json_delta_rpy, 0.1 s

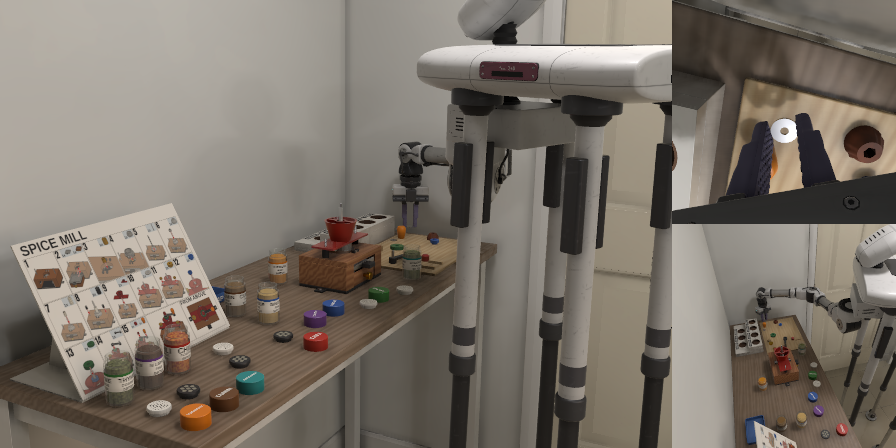R 795 -341 49, 0 0 -100, -66 -75 0, 21. Base. Camera -942 1361 620, 76 -61 -23, -63 -78 0

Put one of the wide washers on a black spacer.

{"arm": {"position": {"x": -4.4, "y": 10.6, "z": 4.4}, "rotation": {"roll": 0.0, "pitch": 0.0, "yaw": 0.5}, "grip": 0.00}}
